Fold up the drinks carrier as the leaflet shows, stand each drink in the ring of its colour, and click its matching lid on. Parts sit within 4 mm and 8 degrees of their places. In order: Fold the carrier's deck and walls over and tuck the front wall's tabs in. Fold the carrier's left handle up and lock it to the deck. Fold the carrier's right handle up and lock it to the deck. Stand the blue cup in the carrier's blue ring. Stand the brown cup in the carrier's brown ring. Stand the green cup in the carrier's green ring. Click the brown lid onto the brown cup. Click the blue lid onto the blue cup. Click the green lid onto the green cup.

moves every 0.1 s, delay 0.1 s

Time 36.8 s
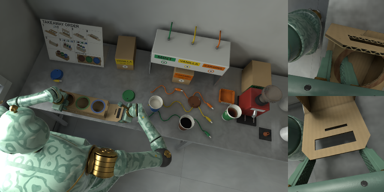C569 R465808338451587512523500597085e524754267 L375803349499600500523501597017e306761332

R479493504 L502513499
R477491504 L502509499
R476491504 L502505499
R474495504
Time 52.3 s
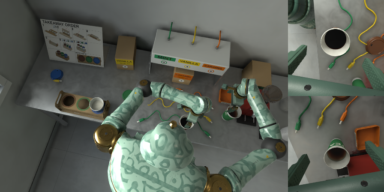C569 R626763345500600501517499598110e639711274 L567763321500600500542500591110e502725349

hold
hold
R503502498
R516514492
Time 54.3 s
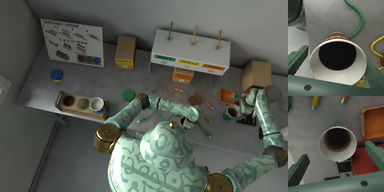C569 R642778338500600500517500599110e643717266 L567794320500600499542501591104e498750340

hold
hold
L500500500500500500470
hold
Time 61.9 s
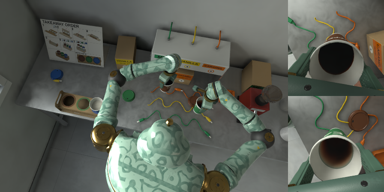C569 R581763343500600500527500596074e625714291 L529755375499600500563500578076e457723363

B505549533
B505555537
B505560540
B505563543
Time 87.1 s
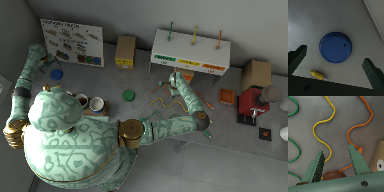C569 R548795371500600500486500599047e564716304 L341801420500600500584500554110e333748348

hold
R500499499500500500497
R500499500
R500499500500500500497
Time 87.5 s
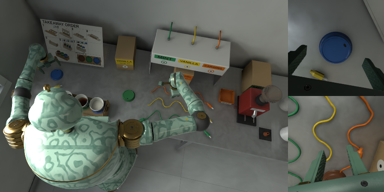C569 R548795370500600500486500599041e564716304 L341801420500600500584500554110e333748348

hold
R500500500500500500497
hold
R500500499500500500497
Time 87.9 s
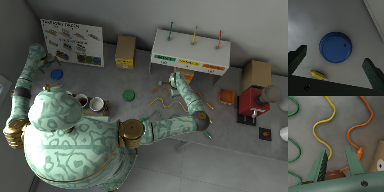C569 R548795371500600500486500599035e564716305 L341801420500600500584500554110e333748348

hold
R500499499500500500497
hold
R499499500500500500497
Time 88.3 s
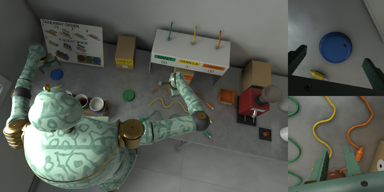C569 R548795370500600500486500599029e564716304 L341801420500600500584500554110e333748348

hold
R500500500500500500497
hold
R500500499500500500497
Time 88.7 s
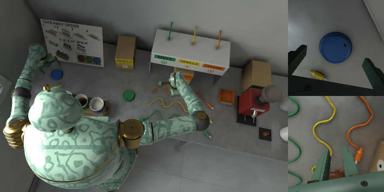C569 R548795371500600500486500599023e564716305 L341801420500600500584500554110e333748348

hold
R500499500501500500497
hold
R500500500500500500497
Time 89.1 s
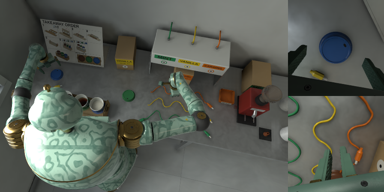C569 R548795371500600501486499599017e564716304 L341801420500600500584500554110e333748348

R500500499
R500500499500500500497
hold
R500499500500500500497
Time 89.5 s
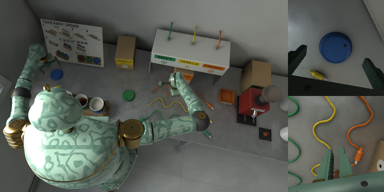C569 R548795371500600501486499599011e564716304 L341801420500600500584500554110e333748348

hold
R500499500500500500497
hold
R507501498500502500540
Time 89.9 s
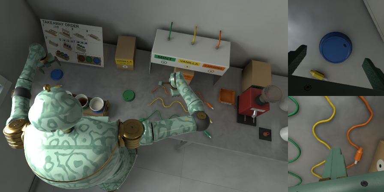C569 R548795371500600501486500599000e564716304 L341801420500600500584500554110e333748348

R522503496500507500540
R538505495500512500540
R549506494500515500540
R554507493500516500540
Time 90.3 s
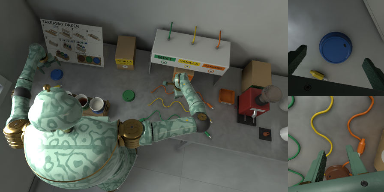C569 R559797369500600500499500600054e565715302 L341801420500600500584500554110e333748348

R555507492500517500540
R552506493500516500530
R544505494500513500500
R531504496500509499500
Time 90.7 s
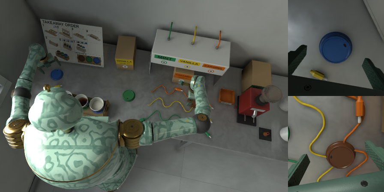C569 R582800367499600500522500597110e565717303 L341801420500600500584500554110e333748348

R514502498
R503500499500501499500
hold
hold
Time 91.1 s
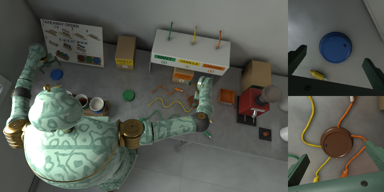C569 R587801366500600500528500596110e564717304 L341801420500600500584500554110e333748348

R504513499500497500500
R507527498500495500500
R506533498500495500500
R504529499500497500497
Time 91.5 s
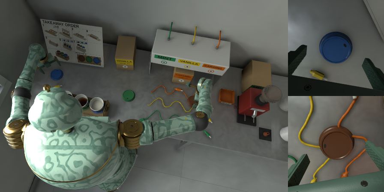C569 R589808365500600500524500597110e563721307 L341801420500600500584500554110e333748348

R501519499
R500510499501499500497
hold
R500500500500500500500
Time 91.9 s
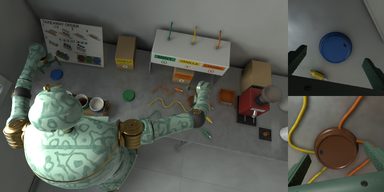C569 R590816365500600500521500598104e562724310 L341801420500600500584500554110e333748348

hold
R500500500500500500497
hold
R500499499500500500497
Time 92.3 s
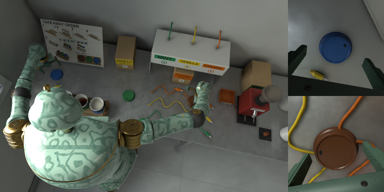C569 R590816365500600500521500598101e562724310 L341801420500600500584500554110e333748348

hold
R499499499500500500497
hold
R500500500500500500497
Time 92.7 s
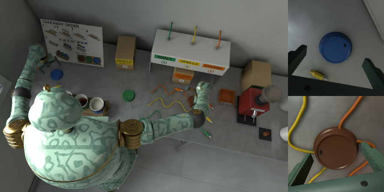C569 R590815365500600500521500598095e562724309 L341801420500600500584500554110e333748348

hold
R500500500500500500497
hold
R500499499500500500497
